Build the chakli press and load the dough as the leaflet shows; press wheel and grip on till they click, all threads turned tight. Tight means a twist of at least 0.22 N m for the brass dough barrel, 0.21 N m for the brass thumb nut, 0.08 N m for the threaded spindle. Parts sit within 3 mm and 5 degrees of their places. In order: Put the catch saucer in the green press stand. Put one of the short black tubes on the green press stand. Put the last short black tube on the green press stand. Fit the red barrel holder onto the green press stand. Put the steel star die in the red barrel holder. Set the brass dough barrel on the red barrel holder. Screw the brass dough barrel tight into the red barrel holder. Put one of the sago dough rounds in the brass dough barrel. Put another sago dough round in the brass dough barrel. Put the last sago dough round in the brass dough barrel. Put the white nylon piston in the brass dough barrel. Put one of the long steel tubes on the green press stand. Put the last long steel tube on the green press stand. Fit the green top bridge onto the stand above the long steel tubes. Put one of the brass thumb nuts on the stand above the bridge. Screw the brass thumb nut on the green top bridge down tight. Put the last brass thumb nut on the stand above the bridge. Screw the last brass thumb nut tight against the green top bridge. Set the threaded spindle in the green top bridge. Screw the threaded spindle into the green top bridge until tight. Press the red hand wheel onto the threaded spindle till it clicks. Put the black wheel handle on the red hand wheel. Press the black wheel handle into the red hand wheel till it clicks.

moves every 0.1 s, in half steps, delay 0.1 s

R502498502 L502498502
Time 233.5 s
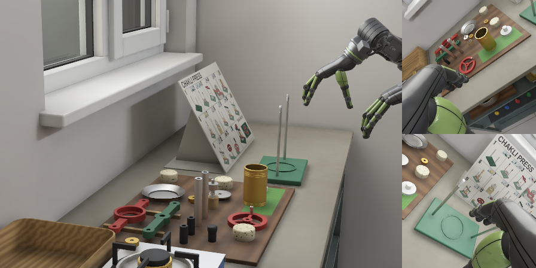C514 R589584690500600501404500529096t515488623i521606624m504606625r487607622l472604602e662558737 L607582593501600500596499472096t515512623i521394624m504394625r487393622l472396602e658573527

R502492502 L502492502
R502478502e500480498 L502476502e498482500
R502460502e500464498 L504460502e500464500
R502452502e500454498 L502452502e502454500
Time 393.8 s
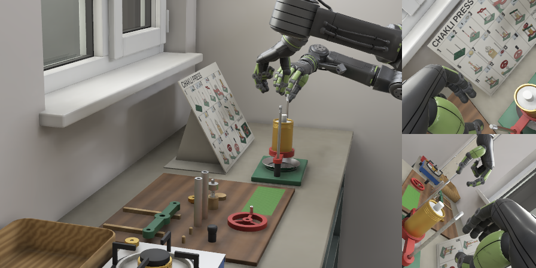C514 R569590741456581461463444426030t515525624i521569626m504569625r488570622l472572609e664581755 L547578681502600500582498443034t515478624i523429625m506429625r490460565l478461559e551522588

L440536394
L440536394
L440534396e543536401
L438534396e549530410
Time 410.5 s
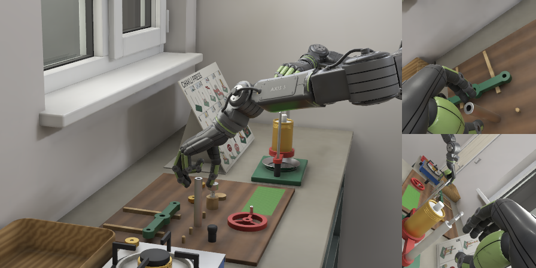C514 R568590741456581461463444426030t515525624i521570625m504569625r488570622l472572609e664581755 L501614597501600500599499487035t515478625i524429625m507428626r490460566l479461560e578542542

L502510502498500500500
hold
hold
hold
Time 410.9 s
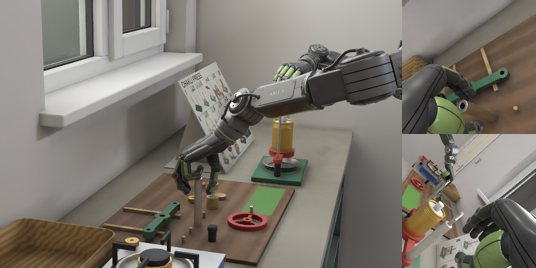C514 R568590741456581461463444426030t515525624i521570625m504569625r488570622l472572609e664581755 L501617597501600499599499487035t515478625i524429625m507428626r490460566l479461560e577542543

hold
hold
L504494501
hold
L502496502
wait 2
Lt500494500i500505500m500506500
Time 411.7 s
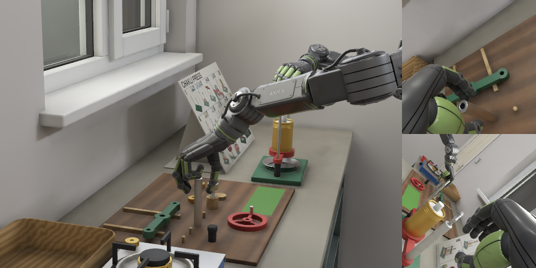C514 R569590741456581461463444426030t515525624i521570625m504569625r488570622l472572609e664581755 L501616597501600499599499487035t515478625i524429625m507428626r490460566l479461560e577542543

hold
Li500505500m500506500
Lt500495500i500505500m500506500
Lt500495500i500505500m500506500
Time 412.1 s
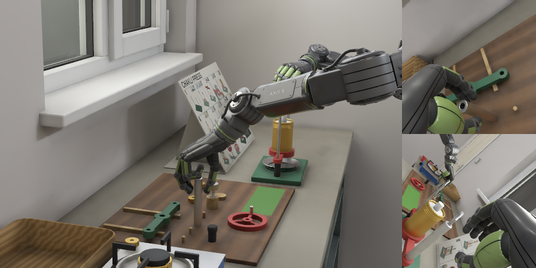C514 R568590741456581461463444426030t515525624i521570625m504569625r488570622l472572609e664581755 L501616597501600499599499487023t515472625i524434625m507435626r490460566l479461560e577542543

Lt500495500i500505500m500506500
Lt500495500i500505500m500506500
Lt500497500i500505500m500503500
Lt500500499i500505500m500501499
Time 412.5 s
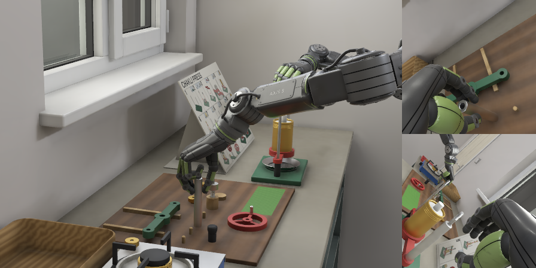C514 R568590741456581461463444426030t515525624i521570625m504569625r488570622l472572609e664581755 L501616597501600499599499487013t515468625i524440626m507441626r490460566l479461560e577542543

Li500506500
Lt500496499i499501500m499503499
Lt500490498i499501499m499505499r500499499l500499499
Lt501485497i499503498m499507498r500500497l501500497
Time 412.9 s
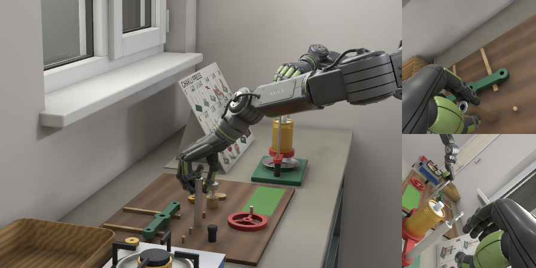C514 R568590741456581461463444426030t515525624i521570625m504569625r488570622l472572609e664581755 L501616597501600499599499487011t515468625i524443626m506441626r490460566l478461560e577542543

Lt501488497m500506498
L502494500i499505498m500507497r500500497l501499497
L504484499r500500497l501499497
L504470501r500500497
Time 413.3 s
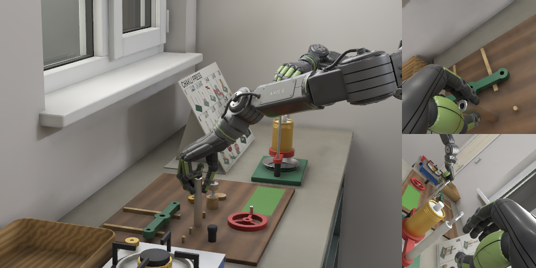C514 R568590741456581461463444426030t515525624i521570625m504569625r488570622l472572609e664581755 L501616597501600499599499487009t515467625i524443625m506441626r490460562l479460556e577542543

L502452502r500500497l500500498
L502438502
L510430508500502500500t500488496i499505498r500499497l500500498
L517426521500506500500t501487496i499506498m500508496l500499498
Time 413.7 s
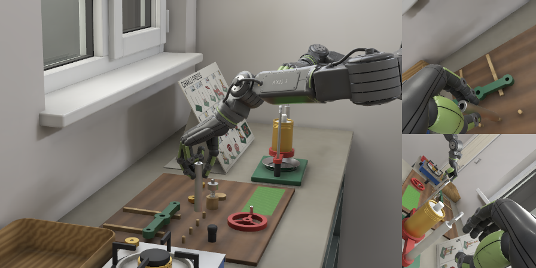C514 R568590741456581461463444426030t515525624i521570625m504569625r488570622l472572609e664581755 L501606597500600499599499487009t515467625i524443625m506441626r490460559l479460554e579542541

L535436550500518500500t501486496
L551448580500528500500r499499499l500499499
L560452596500532500500l500499499
L563452601500534500500r500499499
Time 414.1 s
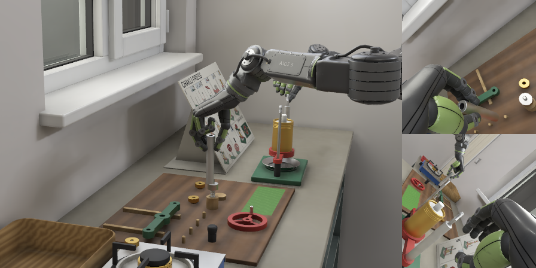C514 R569590741456581461463444426030t515525624i521570625m504569625r488570622l472572609e664581755 L509593610500600500596500472009t515467625i524444625m507441626r490459557l478459552e579542541

L565454599500534500500
L565452601500534500500e464478534
Re500496500 L565452599500532500500r499499499e459468539
L563452600502532500500e458464545
